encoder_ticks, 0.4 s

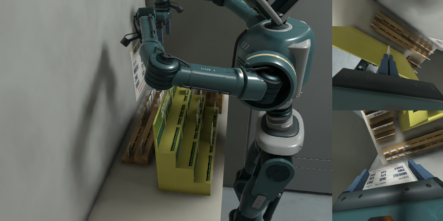R joints 109 46 -92 86 103 -102 41, 499 -262 347, -1 0 -100, 0 100 0, 110. L joints 106 26 -86 92 105 -100 -90, 455 78 346, 1 0 -100, 37 -93 1, 2. Torso joints 489. Base. Camera 68 1135 922, 25 -79 -56, -96 -27 -6
3289,2573,996,3027,3219,884,2515,110,3252,2339,1074,3094,3237,909,1022,2,489,0,0,2048

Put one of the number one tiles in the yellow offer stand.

3287,2574,995,3028,3218,886,2515,110,3318,2307,1103,3194,3332,894,807,0,491,0,0,2048
